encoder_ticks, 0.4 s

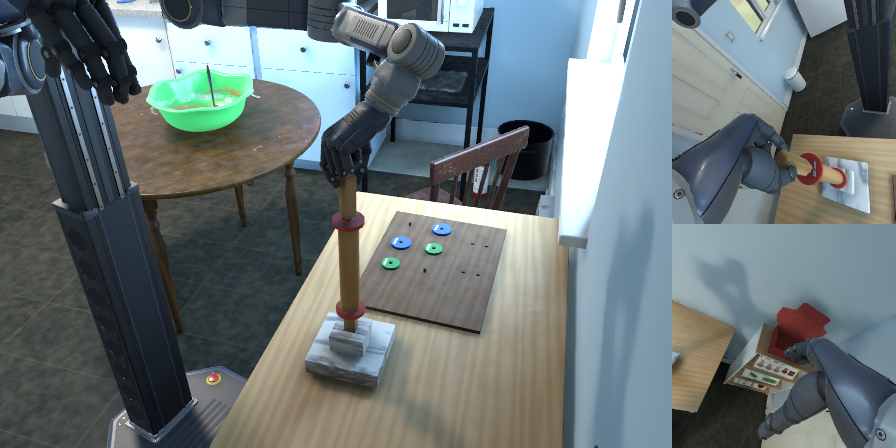R joints 53 101 -31 79 71 -115 18, 487 -341 719, 0 0 -100, 100 0 0, 96, tips 15 -12 123, 21 106 124, 4 106 125, -13 107 122, -28 104 102. L joints 11 87 -82 39 119 -98 -97, 550 44 419, 0 -1 -100, 62 79 -1, 10, tips 15 -30 124, 16 -65 125, 7 -45 63, -10 -42 57, -22 -41 51. Torso joints 831. Base. Camera 1034 -708 933, -46 69 -56, 84 54 -4
2656,3194,1691,2947,2858,737,2253,96,15,-12,123,21,106,124,4,106,125,-13,107,122,-28,104,102,2168,3035,1115,2488,3400,935,943,10,15,-30,124,16,-65,125,7,-45,63,-10,-42,57,-22,-41,51,831,0,0,2048

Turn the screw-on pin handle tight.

2657,3192,1691,2950,2859,736,2254,96,15,-12,123,21,106,124,4,106,125,-13,107,122,-28,104,102,2134,3041,1114,2438,3391,889,883,0,16,-43,120,17,-53,121,7,-45,62,-10,-44,56,-21,-41,51,832,0,0,2048
